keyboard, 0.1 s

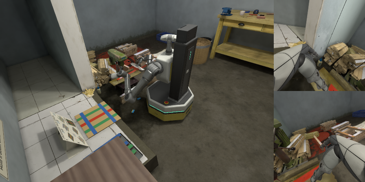R -47 1003 1970, -76 64 -4, -5 0 100, 71, tips 9 -10 133, 17 108 136, 6 47 80, -11 44 72. L -358 1019 1658, -17 63 76, 98 0 22, 74, tips 9 10 133, 17 -112 134, 6 -47 80, -10 -44 72. Base. Camera 1159, -3 61 79, 100 5 0

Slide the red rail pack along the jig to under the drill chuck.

R> f2 L> f2 x1
